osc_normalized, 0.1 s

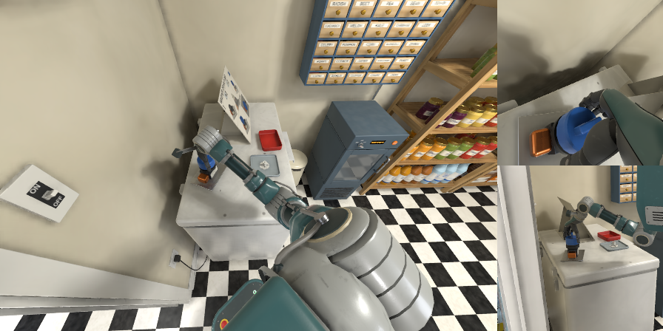R 604 -214 102, 0 0 -100, 98 -19 0, 87, tips 15 -4 124, 21 98 125, 4 98 125, -12 98 122, -28 98 105. Base. Head -40 50. Camera 112 -53 651, 49 -41 -77, -64 -77 0

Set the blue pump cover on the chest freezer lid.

[0.009, -0.003, -0.001, -0.004, 0.002, -0.325, -0.83, 0.000, 0.000, 0.000, 0.000, 0.000, 0.000, 0.000, 0.000, 0.000, 0.000, 0.000, 0.000, 0.000, 0.000, 0.000, 0.000, 0.000, 0.000, 0.000, 0.000]
